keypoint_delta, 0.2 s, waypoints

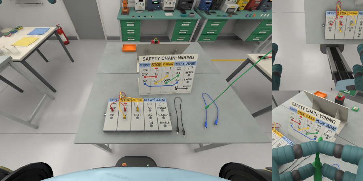R 504 168 317, -50 55 67, 80 1 60, 0, tips 19 -5 108, 19 7 109, -19 11 108, -19 -12 109. L -271 55 341, 0 100 0, 100 0 0, 112, tips 19 66 131, 19 -66 131, -19 -66 131, -19 66 131. Base. Head 0 53. Camera 1524, 0 80 60, 100 0 0

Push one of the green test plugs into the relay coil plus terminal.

R500500500497500497504500503t500506495i500490492m500490493r500510494 L500500500500500500500500500 B500500500 E501498
